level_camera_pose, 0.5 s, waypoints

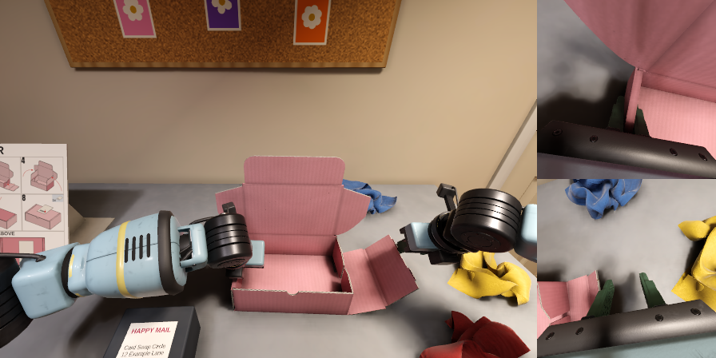R 320 409 369, 2 86 51, 100 -1 -3, 45. L -63 461 377, 1 86 51, 100 1 -3, 10. Base. Head 0 31. Camera 482, 0 52 85, 100 0 0
R580602342502586551600499497045 L484615344501586551600501497010 B500500500 E500500

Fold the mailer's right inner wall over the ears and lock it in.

R560590345502585552600500498056 L484618345500585552600501498009 B499500500
